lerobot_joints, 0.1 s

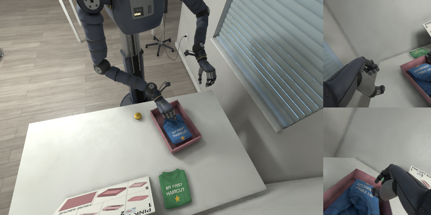R joints 5 12 -44 84 117 35 -86, 542 -40 899, 58 17 -79, 81 -6 58, 6, tips 16 32 123, 16 61 124, 6 44 73, -10 40 65, -22 39 58. L joints -5 53 -34 119 154 32 -94, 477 214 1006, 48 -26 -83, -86 1 -50, 46, tips 15 -16 124, 21 -77 126, 4 -77 125, -12 -78 121, -28 -80 109. Torso joints 886. Base. Camera 840 -350 1677, -43 31 -85, 52 85 5
{"right_j1.pos": 5.4, "right_j2.pos": 11.6, "right_j3.pos": -43.6, "right_j4.pos": 84.0, "right_j5.pos": 116.9, "right_j6.pos": 35.3, "right_j7.pos": -85.8, "right_grip.pos": 6, "right_thumb_x.pos": 15.5, "right_thumb_y.pos": 31.7, "right_thumb_z.pos": 123.2, "right_index_x.pos": 15.9, "right_index_y.pos": 61.2, "right_index_z.pos": 123.8, "right_middle_x.pos": 6.5, "right_middle_y.pos": 43.6, "right_middle_z.pos": 72.6, "right_ring_x.pos": -10.1, "right_ring_y.pos": 40.0, "right_ring_z.pos": 65.0, "right_little_x.pos": -21.5, "right_little_y.pos": 39.2, "right_little_z.pos": 58.4, "left_j1.pos": -5.3, "left_j2.pos": 53.1, "left_j3.pos": -33.9, "left_j4.pos": 119.4, "left_j5.pos": 154.3, "left_j6.pos": 31.8, "left_j7.pos": -94.0, "left_grip.pos": 48, "left_thumb_x.pos": 15.1, "left_thumb_y.pos": -16.0, "left_thumb_z.pos": 124.5, "left_index_x.pos": 21.0, "left_index_y.pos": -77.2, "left_index_z.pos": 125.6, "left_middle_x.pos": 3.9, "left_middle_y.pos": -77.3, "left_middle_z.pos": 125.0, "left_ring_x.pos": -12.4, "left_ring_y.pos": -77.8, "left_ring_z.pos": 121.3, "left_little_x.pos": -27.6, "left_little_y.pos": -79.8, "left_little_z.pos": 109.2, "t1.pos": 885.7, "forward.pos": 0.0, "left.pos": 0.0, "turn_left.pos": 0.0}

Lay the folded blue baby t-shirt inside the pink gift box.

{"right_j1.pos": 6.9, "right_j2.pos": 9.1, "right_j3.pos": -43.9, "right_j4.pos": 80.2, "right_j5.pos": 115.5, "right_j6.pos": 36.9, "right_j7.pos": -86.2, "right_grip.pos": 15, "right_thumb_x.pos": 14.7, "right_thumb_y.pos": 26.2, "right_thumb_z.pos": 124.0, "right_index_x.pos": 15.2, "right_index_y.pos": 67.3, "right_index_z.pos": 124.8, "right_middle_x.pos": 6.3, "right_middle_y.pos": 43.6, "right_middle_z.pos": 74.2, "right_ring_x.pos": -10.1, "right_ring_y.pos": 40.1, "right_ring_z.pos": 64.9, "right_little_x.pos": -20.8, "right_little_y.pos": 39.5, "right_little_z.pos": 59.1, "left_j1.pos": -8.6, "left_j2.pos": 53.2, "left_j3.pos": -30.6, "left_j4.pos": 119.9, "left_j5.pos": 151.1, "left_j6.pos": 30.7, "left_j7.pos": -91.6, "left_grip.pos": 48, "left_thumb_x.pos": 15.0, "left_thumb_y.pos": -16.1, "left_thumb_z.pos": 124.5, "left_index_x.pos": 21.0, "left_index_y.pos": -77.3, "left_index_z.pos": 126.2, "left_middle_x.pos": 4.0, "left_middle_y.pos": -77.9, "left_middle_z.pos": 125.4, "left_ring_x.pos": -12.6, "left_ring_y.pos": -78.2, "left_ring_z.pos": 121.2, "left_little_x.pos": -27.2, "left_little_y.pos": -79.5, "left_little_z.pos": 109.0, "t1.pos": 885.9, "forward.pos": 0.0, "left.pos": 0.0, "turn_left.pos": 0.0}
